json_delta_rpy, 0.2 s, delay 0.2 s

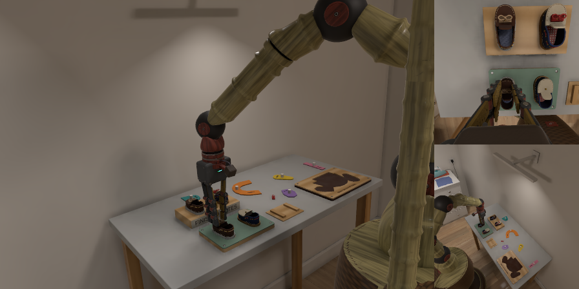R 482 243 63, -1 -1 -100, 3 -100 0, 25. Base. Camera -266 742 559, 79 -54 -29, -58 -81 -7

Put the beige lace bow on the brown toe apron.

{"arm": {"position": {"x": -0.2, "y": -1.0, "z": 0.3}, "grip": 0.26}}
